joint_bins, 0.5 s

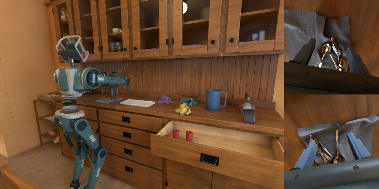R joints 80 21 -77 92 -100 99 158, 467 -51 278, 0 0 -100, -100 -2 0, 66. L joints 87 32 -87 95 88 -91 -32, 481 120 277, 1 -1 -100, 100 -8 1, 66. Torso joints 439. Base. Camera -770 -1289 599, 80 56 -20, 57 -82 -3

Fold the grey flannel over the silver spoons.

127 122 126 99 123 121 106 121 123 132 126 122 123 133 124 116 128 128 128 128
